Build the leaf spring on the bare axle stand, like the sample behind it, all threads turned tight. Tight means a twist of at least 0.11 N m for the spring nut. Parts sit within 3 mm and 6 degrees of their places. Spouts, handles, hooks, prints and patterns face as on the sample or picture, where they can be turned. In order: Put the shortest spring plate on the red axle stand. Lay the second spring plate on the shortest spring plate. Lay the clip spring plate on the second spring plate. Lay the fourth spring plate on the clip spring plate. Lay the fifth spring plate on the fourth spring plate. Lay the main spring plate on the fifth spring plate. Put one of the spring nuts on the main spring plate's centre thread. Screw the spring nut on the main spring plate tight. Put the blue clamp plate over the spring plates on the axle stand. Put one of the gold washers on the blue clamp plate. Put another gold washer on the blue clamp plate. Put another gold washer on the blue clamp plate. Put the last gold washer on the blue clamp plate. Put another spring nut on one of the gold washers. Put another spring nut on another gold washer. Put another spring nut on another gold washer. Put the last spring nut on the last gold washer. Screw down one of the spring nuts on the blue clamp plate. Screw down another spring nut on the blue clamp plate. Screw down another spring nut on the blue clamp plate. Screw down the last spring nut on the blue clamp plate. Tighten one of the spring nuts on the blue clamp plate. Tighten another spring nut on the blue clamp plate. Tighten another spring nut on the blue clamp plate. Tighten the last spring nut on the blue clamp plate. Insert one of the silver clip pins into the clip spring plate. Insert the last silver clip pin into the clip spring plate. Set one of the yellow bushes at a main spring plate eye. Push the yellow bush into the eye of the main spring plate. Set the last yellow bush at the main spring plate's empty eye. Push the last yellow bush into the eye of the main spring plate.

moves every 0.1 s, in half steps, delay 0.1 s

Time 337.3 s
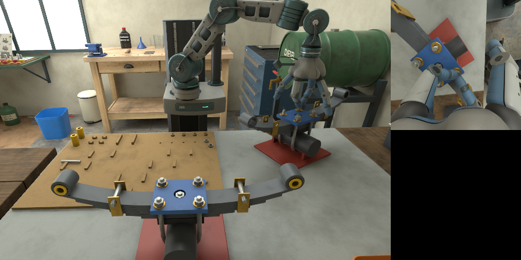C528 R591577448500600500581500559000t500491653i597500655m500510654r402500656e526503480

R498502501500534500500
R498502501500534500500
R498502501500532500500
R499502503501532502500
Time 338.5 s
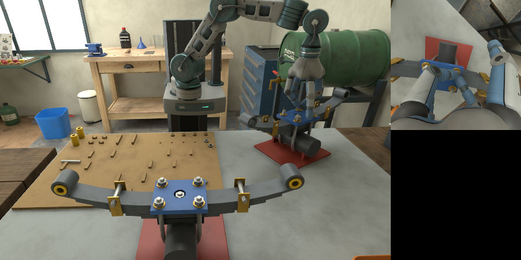C528 R590577448500600500599500489000t500491653i597500655m500510654r402500656e526501481

hold
hold
hold
Rt500516489i507500497m500472479r493500496
Rt500500499i514500492m500494495r482500489
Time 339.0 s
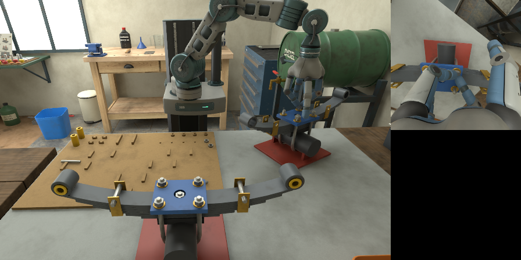C528 R590577448501600500598499481000t500491653i597500655m500510654r402500656e526501481

Rt500488504i520500488m500510503r481500488
Rt500485504i515500490m500514504
Rt500483505i512500491m500516505r488500491
Rt500491502i510500492m500514504r491500493
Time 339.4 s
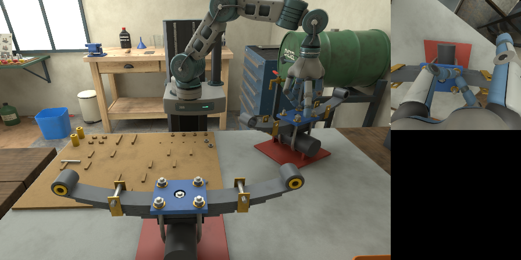C528 R590577448500600500598499481012t500483656i615500646m500514654r385500646e526501481

Rt500499501i507500494m500505502r493500494
R500496500t500502500m500499500
R500486500
R500478500
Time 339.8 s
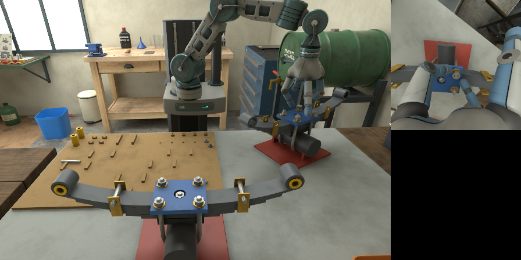C528 R590577448500600500598500481030t500476658i623500638m500526658r377500639e526501481

R500474500
R500478500
R500486500m500499500
hold
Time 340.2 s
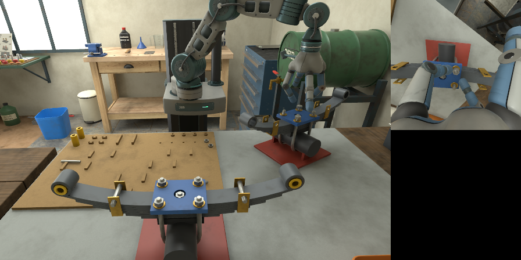C528 R590573448501600500598499482027t500477658i624500638m500523658r376500638e526500481

hold
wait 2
R498494501t500501500
R492486503
R474484515500504500500
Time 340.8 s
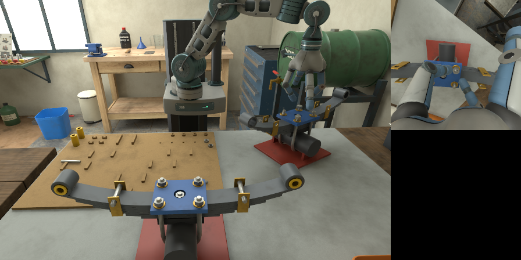C528 R590572448500600500598500482026t500477658i624500638m500523658r376500638e526500481

R449490528500506500500
R428500539500506500500
R415512545501508502500
R408522545503508501500
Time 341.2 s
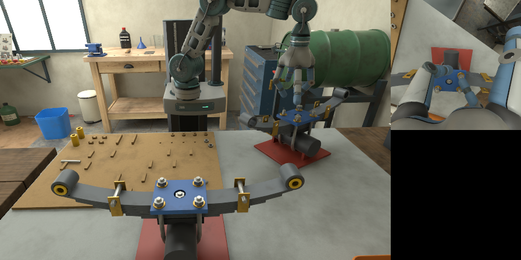C528 R581570454501600499598499478026t500478658i624500638m500523658r376500638e516495485

R405526537503508501500
R403532522501508502500
R401538509501510502500
R403542493500510500500
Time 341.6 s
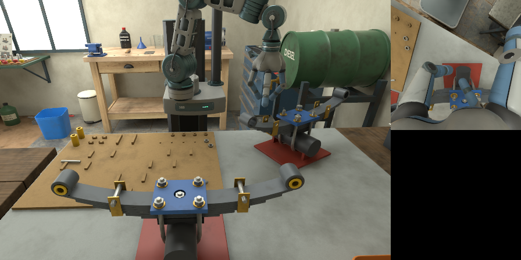C528 R560576461500600500596500472026t500478658i624500638m500523658r376500638e497491491

R405542482502508499500
R409544470503508501500
R413546461501510502500
R415546457500510500500
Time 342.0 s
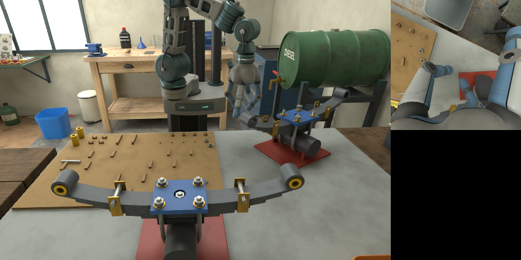C528 R540585458501600500594499466026t500478658i624500638m500523658r376500638e484489493

R415546457500508500500e469508489
R418548458498508501500
R424550459498508501500
R441548467500508500500
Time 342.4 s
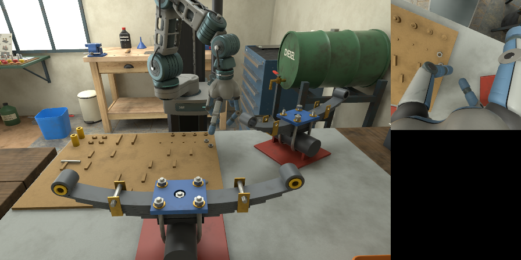C528 R522595449501600500591500459026t500478658i624500638m500523658r376500638e478491491

R458546475500506500500
R477532486498504501500
R492518495
R500508500
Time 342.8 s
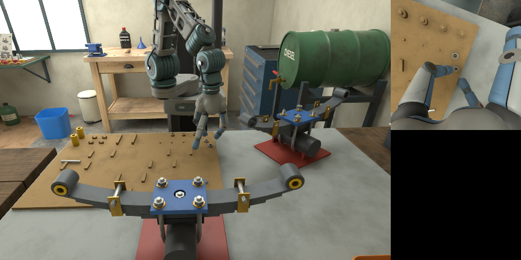C528 R512605444500600500589500455026t500478658i624500638m500523658r376500638e478493486

hold
hold
hold
hold
R502522499
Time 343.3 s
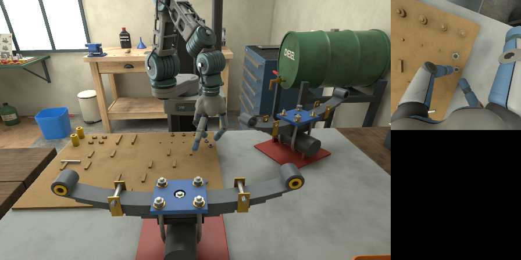C528 R512606444500600500589500455026t500478658i624500638m500523658r376500638e478493486

R503542498500502500500
R505546497
R502538499
R500522500
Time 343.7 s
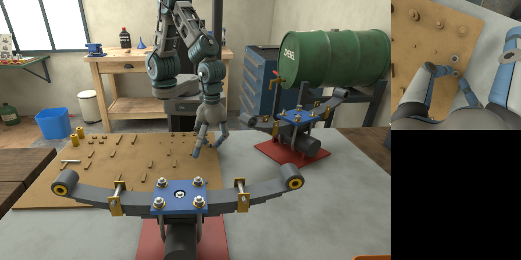C528 R513614443500600500589500454026t500478658i624500638m500523658r376500638e482495482

hold
hold
Rt500504500m500495500
hold
Rt500505500
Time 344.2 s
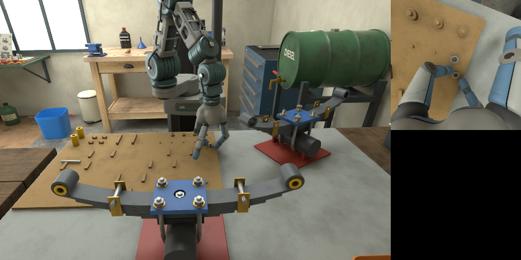C528 R512614443500600500589500454025t500478657i624500638m500522657r376500638e483495481

Rt500504500m500495500
Rt500504500
Rt500504500m500496500
Rt500504500m500496500
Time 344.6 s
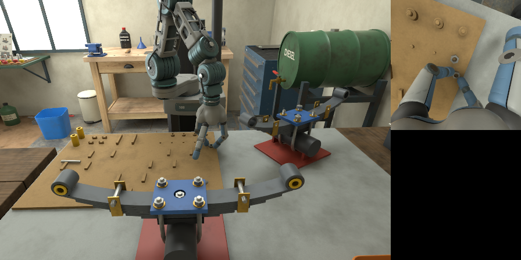C528 R512614443500600500589500454014t500484657i624500638m500517657r376500638e483495481

Rt500505497i499500501m500490495r501500500
Rt500517489i496500504m500472482r503500503
Rt500525482i494500505m500462470r507500506
Rt500520487i493500506m500468478
Rt500515492i493500505m500474483r507500505
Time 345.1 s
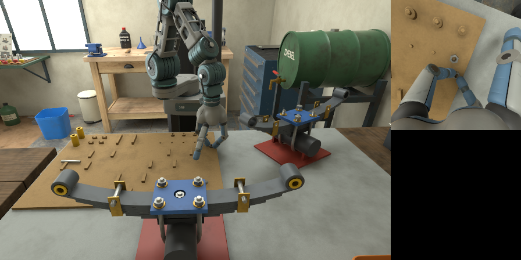C528 R513614443500600500589499454007t500488654i621500641m500514655r379500640e483495481

Ri493500505m500479486r507500505
Rt500512493i493500505m500478485r507500505
Rt500513492i494500504m500477484r507500505
Ri494500504m500476483r507500504
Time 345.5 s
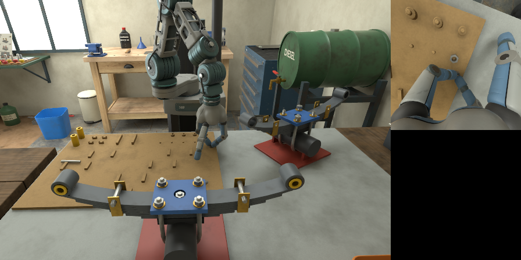C528 R513614443501600499589499454000t500491653i613500647m500510653r387500647e482495481

R498504501t500514491i494500504m500475482r505500503
R498496501t500515491m500474482r504500502
R498488501t500516490m500473480
R498480501
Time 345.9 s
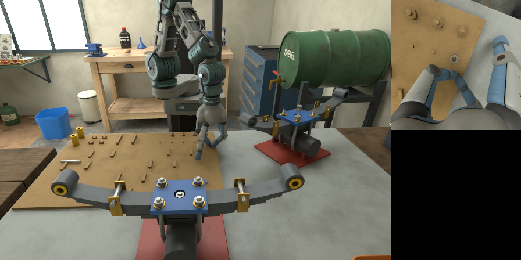C528 R512613443500600500589500454000t500491653i606500651m500509653r394500651e482495482

R500478500t500517488i498500501m500472478r502500501
R500478500t500518488i498500501m500471477
R500484500t500519487i497500501m500470476r502500502
hold
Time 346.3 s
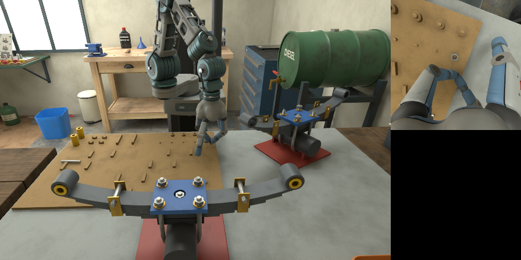C528 R512609443500600500589500454000t500490653i605500652m500509653r395500652e480494484

Rt500520486i498500501m500468474r503500502
hold
Rt500521485i498500501m500467472r501500500
R507496503500504500500i498500501m500466471r501500500
R515488505500510500500t500522484i498500501m500465470r502500501
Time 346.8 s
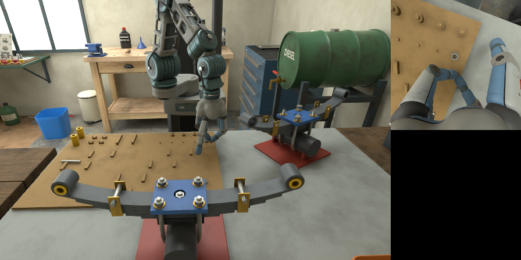C528 R512608443500600500589500454000t500490653i602500653m500509654r399500654e480493484

R533470510500524500500t500523483i498500501m500465469
R550454515500538500500i498500501m500464468r503500501
R567440519500548500500t500524482i498500501m500464467r502500501
R578434518502556499500
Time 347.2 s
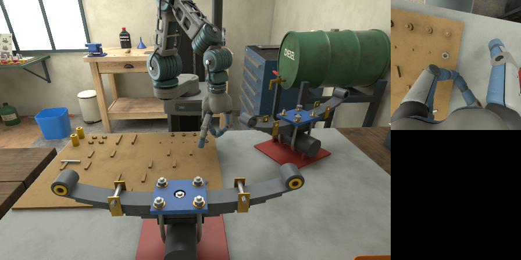C528 R519602445500600500580500440000t500490653i600500654m500509654r400500655e481492487

R585430514502560499500
R588430508501560502500
R592432498501562502500
R592436491502562499500
